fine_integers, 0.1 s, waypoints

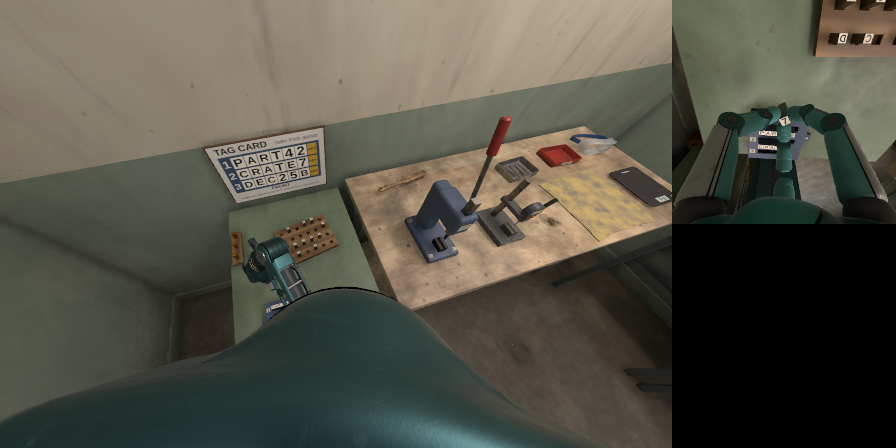R 327 255 111, 4 -5 -100, 6 -100 5, 10, tips 0 -14 152, 11 7 152, -12 7 152. Base. Camera 99 8 858, 53 7 -84, 12 -99 0
32702,25523,11097,30885,1003,595,1030,0,-1376,15209,1129,652,15229,-1173,677,15249,0,0,0

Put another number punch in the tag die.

29074,22423,11079,30813,-2735,354,0,0,-820,14960,473,249,14883,-414,172,14845,0,-3,0
